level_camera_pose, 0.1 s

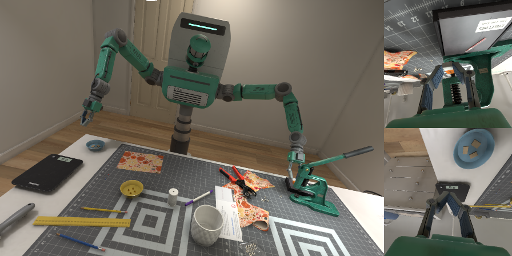R -482 510 919, -20 84 -51, 93 0 -37, 0. L 664 575 822, -10 76 -64, 99 0 -15, 22. Base. Camera 655, 8 42 90, 98 -18 0
R379627480480584449593500463000 L666644456490576436599500485022 B500500500

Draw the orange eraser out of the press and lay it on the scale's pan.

R387624491483587454594500465000 L660636460490576436599500485016
